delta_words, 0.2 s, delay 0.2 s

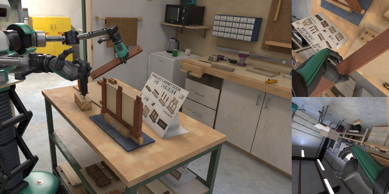R -201 170 726, 60 -66 -46, 69 71 -11, 46, tips 15 16 124, 24 77 125, 6 77 125, -10 40 66, -21 39 60. L -146 366 1609, 9 68 73, -48 -62 63, 42, tips 18 -8 125, 24 -66 126, 4 -65 124, -10 -40 66, -21 -39 59. Base. Camera 700, 2 37 93, 100 -6 0

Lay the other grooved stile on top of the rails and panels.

R right 9 up 4 away 5 tipaway 17 tipright 6 open 1t500500500i500500500m500500500r500500500l499500499 L right 1 up 14 near 48 tipaway 7 cw 16 tipleft 2 close 15t500462493i498516495m500517492r500500500l500500500 B500500500
